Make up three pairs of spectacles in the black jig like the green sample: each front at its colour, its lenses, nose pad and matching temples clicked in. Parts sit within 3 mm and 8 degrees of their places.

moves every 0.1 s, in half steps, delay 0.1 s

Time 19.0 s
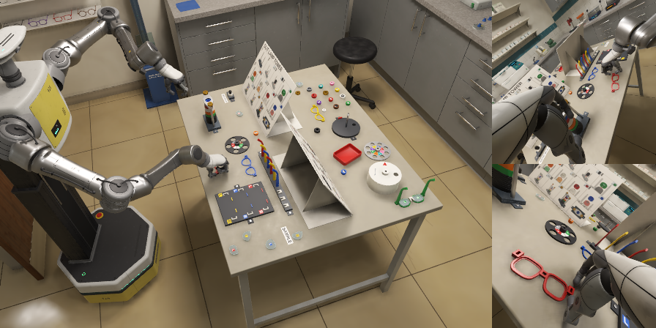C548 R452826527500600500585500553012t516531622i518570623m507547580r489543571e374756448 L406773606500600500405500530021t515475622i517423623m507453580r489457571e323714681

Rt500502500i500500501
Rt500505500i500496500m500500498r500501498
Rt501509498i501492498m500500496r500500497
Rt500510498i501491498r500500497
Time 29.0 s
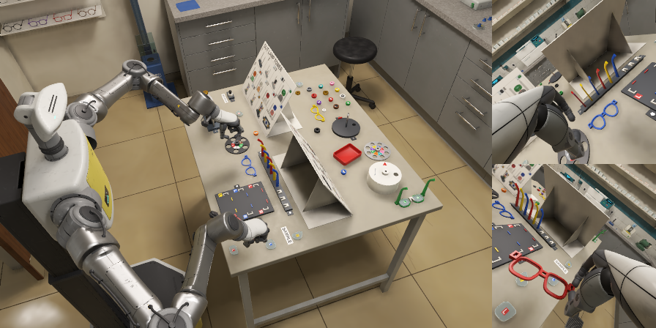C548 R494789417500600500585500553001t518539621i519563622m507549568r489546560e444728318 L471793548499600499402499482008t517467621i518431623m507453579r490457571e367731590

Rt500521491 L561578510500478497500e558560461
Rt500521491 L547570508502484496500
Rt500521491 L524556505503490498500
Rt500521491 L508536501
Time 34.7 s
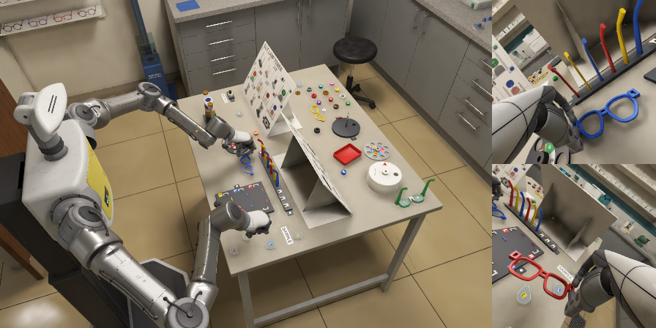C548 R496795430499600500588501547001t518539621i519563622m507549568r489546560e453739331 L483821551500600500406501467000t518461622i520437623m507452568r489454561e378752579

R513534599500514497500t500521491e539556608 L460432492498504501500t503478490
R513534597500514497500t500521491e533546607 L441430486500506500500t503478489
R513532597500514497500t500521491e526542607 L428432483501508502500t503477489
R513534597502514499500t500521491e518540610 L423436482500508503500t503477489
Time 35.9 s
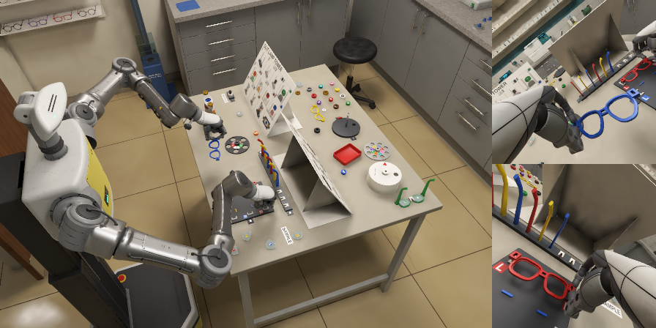C548 R503818474500600500596500526001t518539621i519563622m507549568r489546560e461762379 L452788544500600500403500477000t518460622i520437623m507451568r489454560e356729593

Rt500521491
Rt500521491
Rt500521491
Rt500521491
Rt500521491
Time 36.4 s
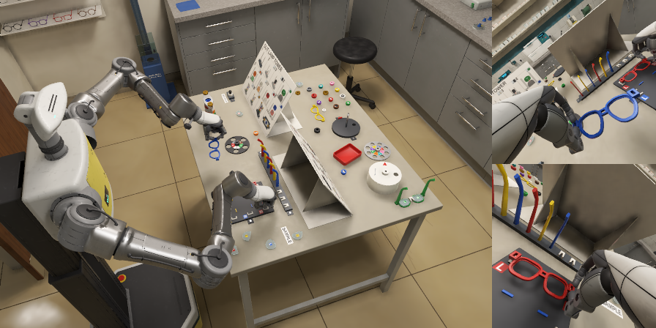C548 R503818474500600500596500526001t518539621i519563622m507549568r489546560e461762379 L452788545500600500403500477000t518460622i520437623m507451568r489454560e356729593

Rt500521491
Rt500521491
Rt500521491
R500498497t500521491 L499496496
Rt500521491
Rt500521491
Rt500521491
Rt500521491
R499500496t500521491
R501504494498500501500t500521491
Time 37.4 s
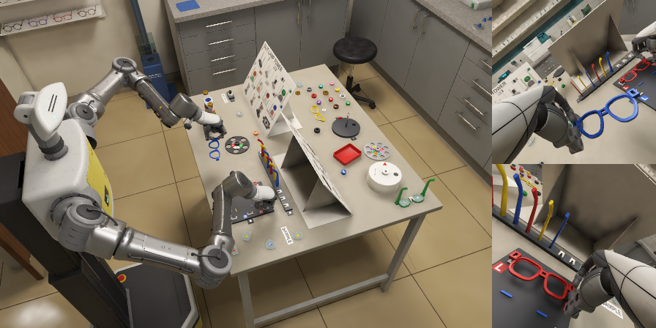C548 R504818474500600500596500526001t518539621i519563622m507549568r489546560e461762379 L452788544500600500403500477000t518460622i520437623m507451568r489454560e356729593

R503508493497500502500t500521491
R503510493t500521491
R501512494498502501500t500521491
R500508497t500521491
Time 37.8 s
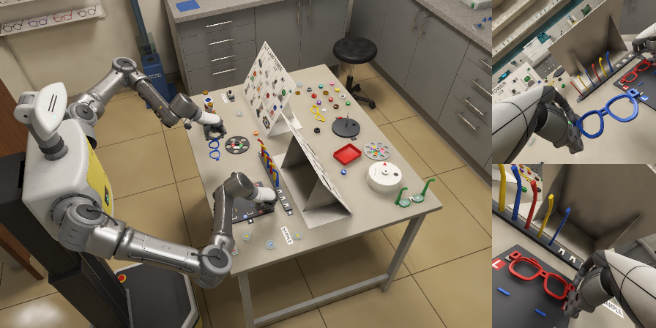C548 R504821473499600498597502526001t518539621i519563622m507549568r489546560e461763380 L452788544500600500403500477000t518460622i520437623m507451568r489454560e356729593

R499504498500502500500t500521491 L498498497
R499500498499504498500t500521490
Rt500521490
R497498500500500500500t500521491
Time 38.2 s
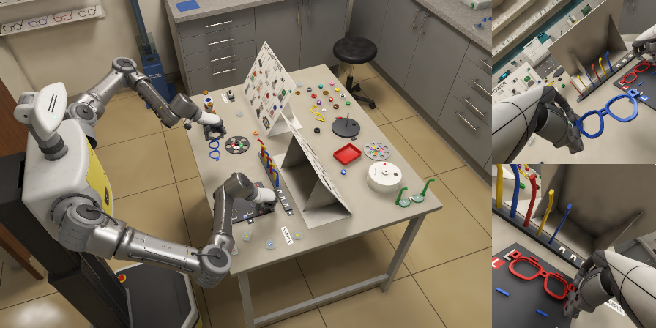C548 R504822473499600498597502524001t518539621i519563622m507549568r489546560e461763381 L452788544500600500403500477000t518460622i520437623m507451568r489454560e356729593

R497500500t500521491
Rt500521491
Rt500521491
R499498498t500521491
Rt500521491
Rt500521491
Rt500521491
Rt500521491
Rt500521490
Rt500513495i502488494
Rt500502499i500498499
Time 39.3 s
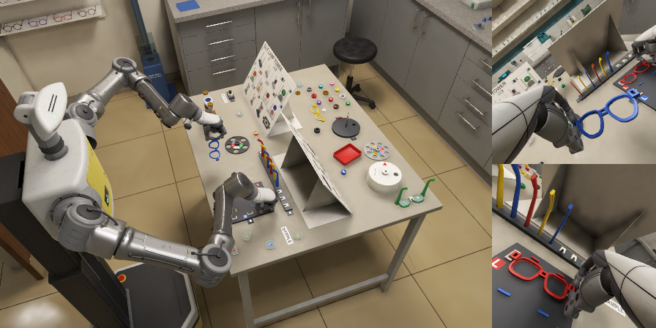C548 R504822474499600497597502524001t518539621i519563622m507549568r489546560e460764381 L452788544500600500403500477000t518460622i520437623m507451568r489454560e356729593

Rt500499500i500501500
hold
Rt500499500
Ri500501500
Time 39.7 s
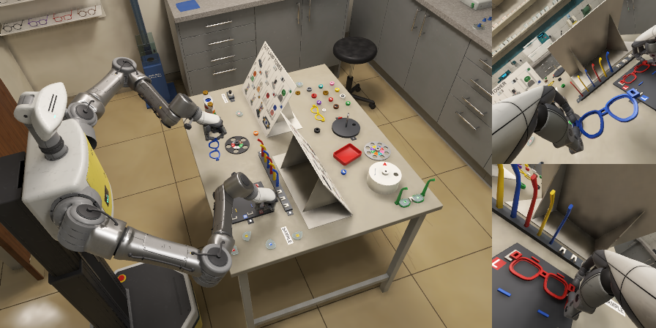C548 R504822474499600497597502524004t518537621i519564622m507549568r489546560e460764381 L452788544500600500403500477000t518460622i520437623m507451568r489454560e356729593

Rt500498500i500502500
hold
Ri500502500 Lt506477489
Rt500498500m500499504r500498504 Lt506477489
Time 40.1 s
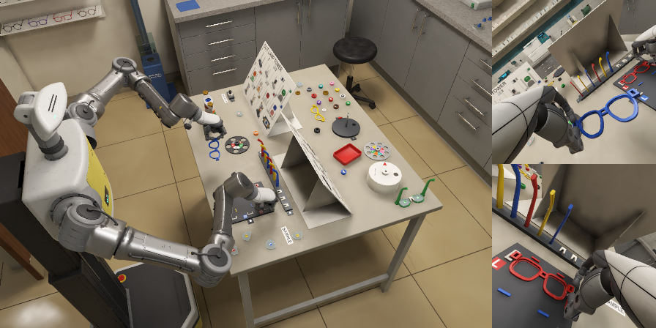C548 R504822474499600497597502524006t517535621i519566622m507549568r489546560e460764381 L452788544500600500403500477000t518460622i520437623m507451568r489454560e356729593

Ri499502501m500498508r500497507 Lt506477489
Rm500498508r500497507 Lt506477489
Rt500499501m500499507r500499506 Lt506477489
R499500498t500499501m500500505r500500504 Lt506477489
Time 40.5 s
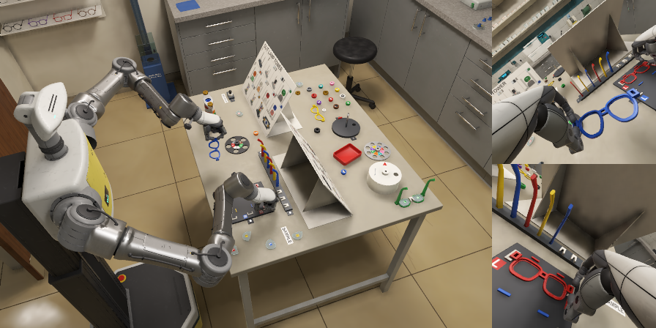C548 R504822474499600497597502524008t517533621i519568623m507547575r489543566e460764381 L452788544500600500403500477000t518460622i520437623m507451568r489454560e356729593

Rm500500502r500500503 Lt506477489
Ri500501500m500500502r500500502 Lt506477489
Lt506477489
Lt507477489
Lt507477489
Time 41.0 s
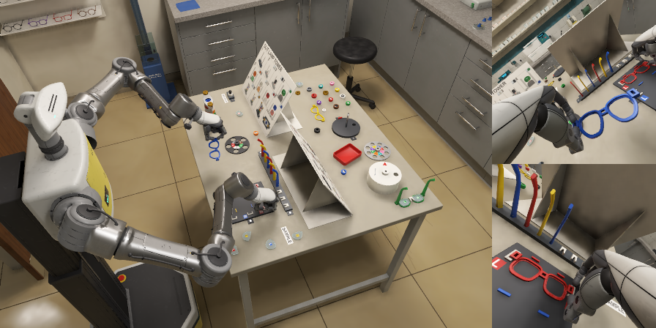C548 R504822474499600497597502524009t517533622i518569623m507547579r489543571e460764381 L452788544500600500403500477000t518460622i520437623m507451568r489454560e356729593

Lt507477489
Lt507477489
Lt507477489
Lt507477489
R499494496 L501500494t507477489e507500500
R500484497e507488500 L507504485502498499500t507477489e519508496
R500466493e513478493 L513512471502496499500t507477489
R496444481500498500500 L525522450500494500500t507477489i503521488
R491428464500496500500 L535532433500492500500t507477489
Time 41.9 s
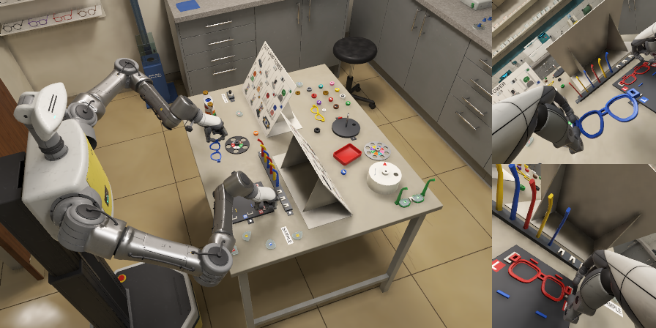C548 R504819473499600497597502524009t517533622i518570623m507547580r489543571e462762380 L454790542500600500403500475000t518460622i520437623m507451568r489454560e359731592

R489420444500494500500 L541536423500492500500t507477489
R488418429501492502500e508454425 L541538421500492500500t507477489
R487416423501492502500e506446419 L543540420502490499500t507477489
R486416426500492500500e503442422 L543540420502490499500t507477489
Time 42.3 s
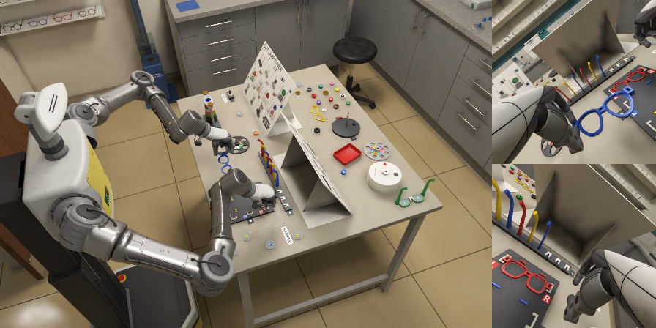C548 R503804464500600498596501528009t517533622i518570623m507547580r489543571e464754368 L462797527500600500405499470001t518461622i519436623m507451568r489454560e375744584

R486416426500492500500 L543540420502490499500t507477489
R487416428501492502500 L541540421500490500500t507477489e573544430
R486416426500492503500 L541542421500490500500t507477489e567540429
R486416426498492501500 L538542430500492497500t507477489e557538432
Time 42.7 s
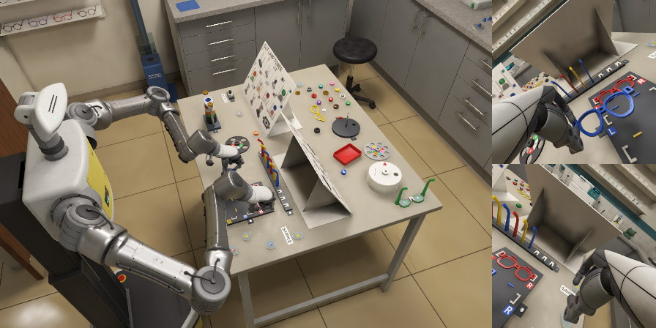C548 R500787448500600499594500533009t517533622i518570623m507547580r489543571e463742351 L471806511499600500407499463001t518461622i519436623m507451568r489454560e390755570

R484416427500492500500 L527548448500494497500t507477489
R486414429501492502500 L515548469t507477489
R486414429501492502500 L503540488t507477489
R484416430500492500500 L499526498t507477489
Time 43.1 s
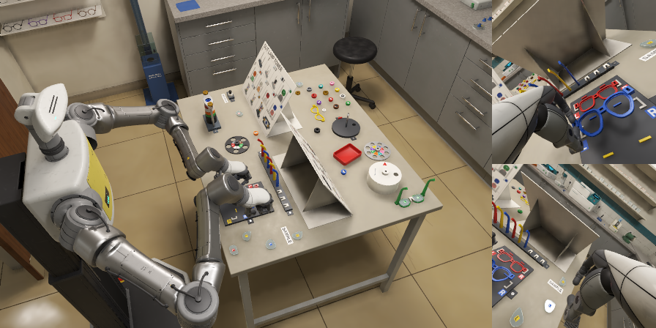C548 R498772435501600500592499538009t517533622i518570623m507547580r489543571e458729335 L478815500499600500409500458001t518461622i519436623m507451568r489454560e399763559

R485418432498494501500 L497512502t507477489
R488428439498494501500 Lt507477489
R491446457 L498500501t507477489
R493466473501496502500 Lt507477489
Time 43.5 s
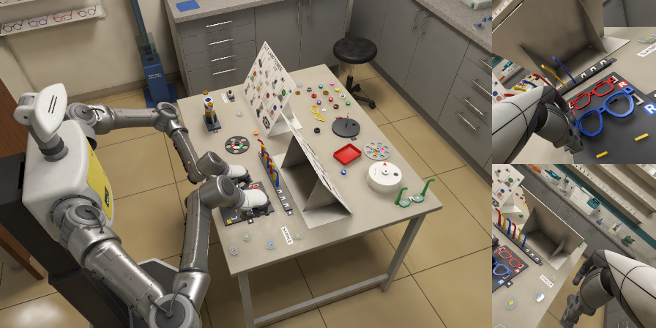C548 R496755421501600500591499542009t517533622i518570623m507547580r489543571e449715322 L478820499500600500409500459001t518461622i519436623m507451568r489454560e398765558

Lt507477489
Lt507477489
Lt507477489
Lt507477489
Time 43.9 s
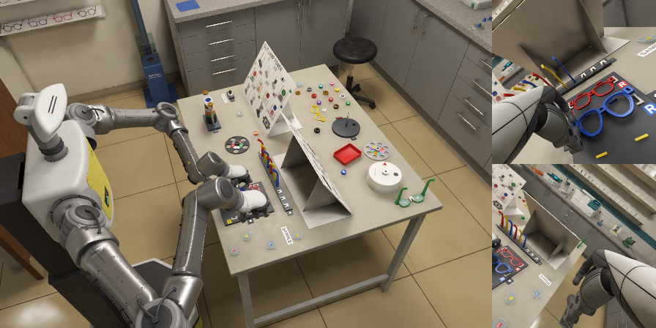C548 R495749415500600501589500545009t517533622i518570623m507547580r489543571e446711319 L478820499500600500409500459001t518461622i519436623m507451568r489454560e398765558

Lt507477489
Lt507477489
Lt507477489
Lt507477489
Lt507477489
Lt507477489
R495496504 L497498502t507477489
L496498505t507477489
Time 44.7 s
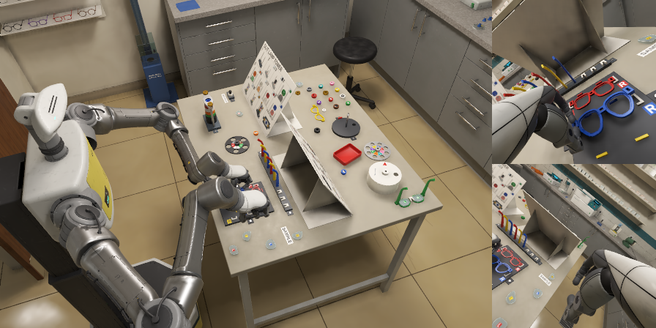C548 R495749416500600501589500545009t517533622i518570623m507547580r489543571e446711319 L478820499500600500409500459001t518461622i519436623m507451568r489454560e398765558

Lt507477489
R497498502 Lt507477489
Lt507477489
Lt507477489
Lt507477489
L497498502501502502500t507477489
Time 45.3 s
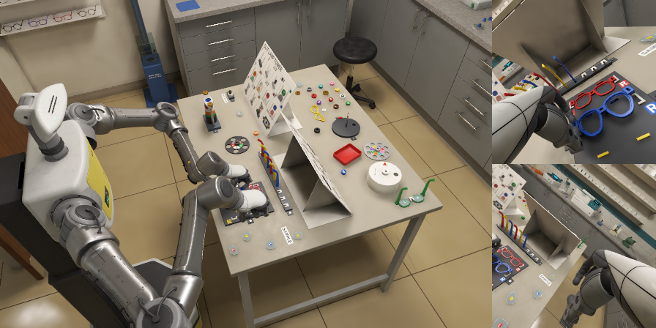C548 R495749416500600501589500545009t517533622i518570623m507547580r489543571e446711319 L478820499500600500409500459001t518461622i519436623m507451568r489454560e398765558

L497498502502504503500t507477489
L497498502503506500500t507477489
L497498502503506500500t507477489
L495498504501504502500t507477489
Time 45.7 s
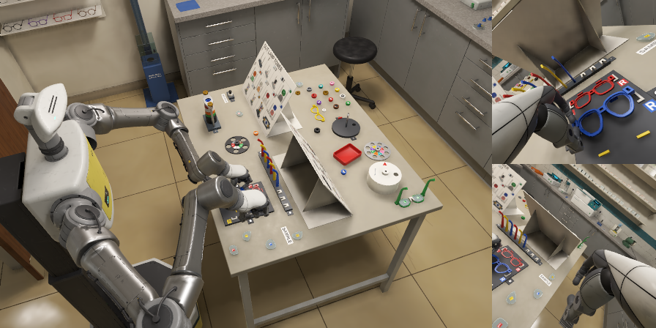C548 R495749416500600501589500545009t517533622i518570623m507547580r489543571e446711319 L478820500499600501408499460001t518461622i519436623m507451568r489454560e398764558

L497498502501504502500t507477489
L497500502501506502500t507477489
L497502502t507477489
L497504502501502502500t507477489
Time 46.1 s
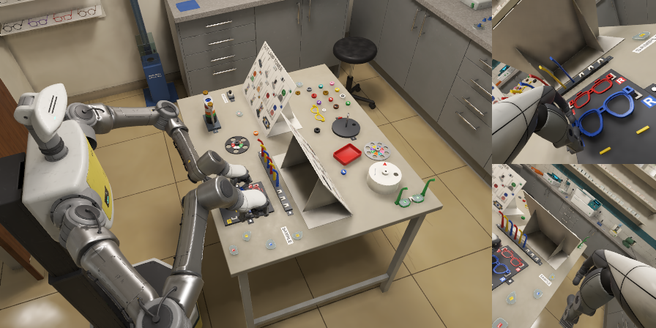C548 R495749416500600501589500545009t517533622i518570623m507547580r489543571e446711319 L478820500498600503407499464001t518461622i519436623m507451568r489454560e398763559

L497506502502502499500t507477489
L498504501t507477489
L498502501500504500500t507477489
L497500500t507477489
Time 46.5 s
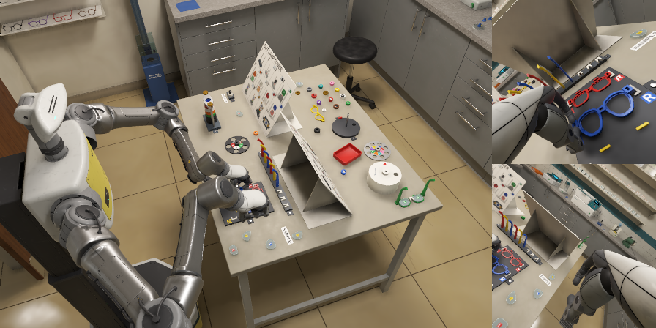C548 R495749416500600501589500545009t517533622i518570623m507547580r489543571e446711319 L478821500498600504406499466001t518461622i519436623m507451568r489454560e398764559

Lt507477489
L498500497t507477489
Lt507477489
Lt507477489
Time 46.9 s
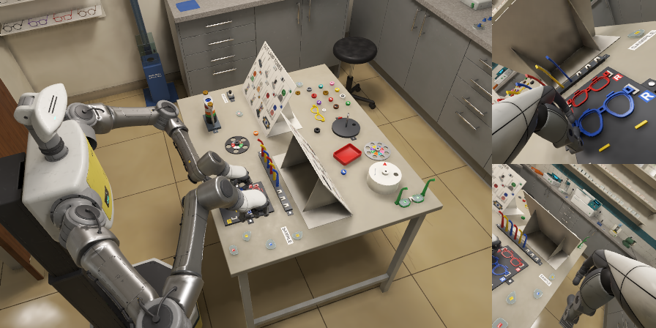C548 R495749416500600501589500545009t517533622i518570623m507547580r489543571e446711319 L478822500498600504406499467001t518461622i519436623m507451568r489454560e398764559

Lt507477489
Lt507477489
Lt507477489
Lt507477489
Lt507477489
Lt507477489
Lt506480491i504518490
Lt502491497i501508497
Lt500501500i500500501
Li500499500
Lt500501500
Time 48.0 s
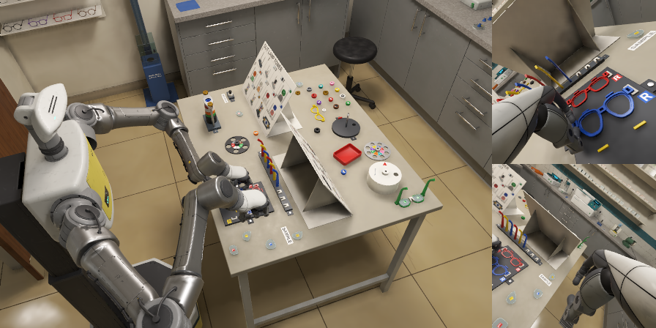C548 R495749416500600501589500545009t517533622i518570623m507547580r489543571e446711319 L478822500498600504406499467001t518462622i519436623m507451568r489454560e398764558

Li500499500
Lt500501500i500498500
Lt499503499i499496500
Li499495500
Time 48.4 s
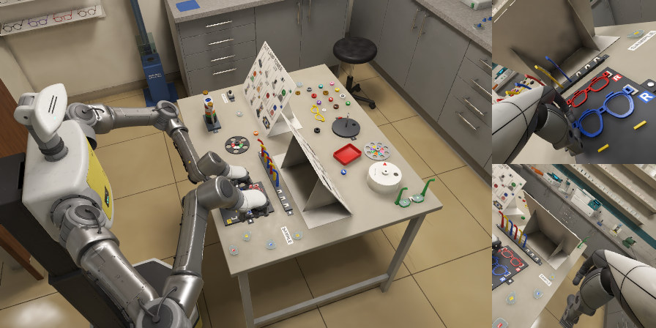C548 R495749416500600501589500545009t517533622i518570623m507547580r489543571e446711319 L478822500498600504406499467004t517463622i519435623m507451568r489454560e398764559

Li499496500
Lt500502500i500499500m500501505r500502504
Lt500501501m500502508r500503507
Lt500501501i500501501m500501509r500503507
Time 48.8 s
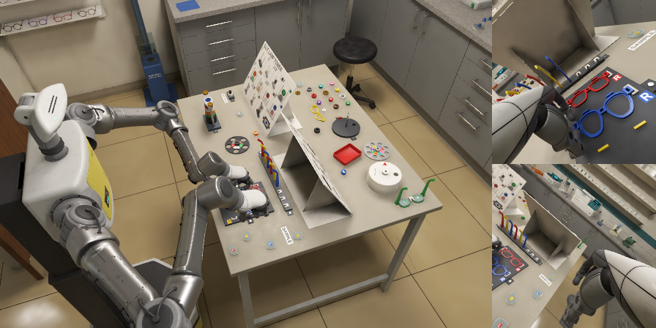C548 R495749416500600501589500545009t517533622i518570623m507547580r489543571e446711319 L478822500498600504406499467009t517466621i518430623m507452568r489454561e398764559

L498496501m500500507r500501506
L498494501m500500505r500500505
Le504492499
hold
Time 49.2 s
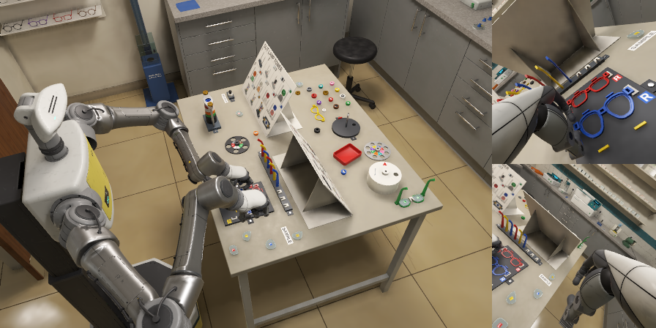C548 R495749416500600501589500545009t517533622i518570623m507547580r489543571e446711319 L478821500498600504406499467009t517467622i518431624m507453578r489457569e398763559

hold
hold
hold
L497484502
